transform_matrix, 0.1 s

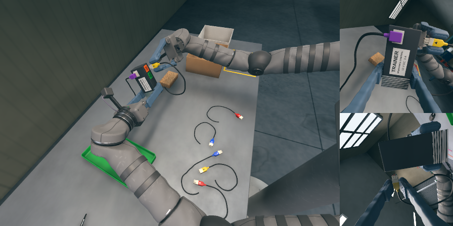R 662 68 300, -14 98 17, -52 8 -85, 13. L 677 99 203, 15 -97 -18, -85 -22 48, 55. Camera 387 438 613, 34 -53 -78, -86 -50 -3
right matrix: 0.844 -0.519 -0.139 0.662 0.207 0.076 0.975 0.068 -0.495 -0.851 0.172 0.300; gripper: 0.013
left matrix: 0.508 -0.848 0.151 0.677 -0.076 -0.219 -0.973 0.099 0.858 0.482 -0.176 0.203; gripper: 0.055

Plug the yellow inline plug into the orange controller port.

right matrix: 0.830 -0.521 -0.198 0.667 0.276 0.075 0.958 0.071 -0.484 -0.850 0.206 0.298; gripper: 0.000
left matrix: 0.506 -0.849 0.151 0.677 -0.076 -0.219 -0.973 0.099 0.859 0.481 -0.175 0.203; gripper: 0.046
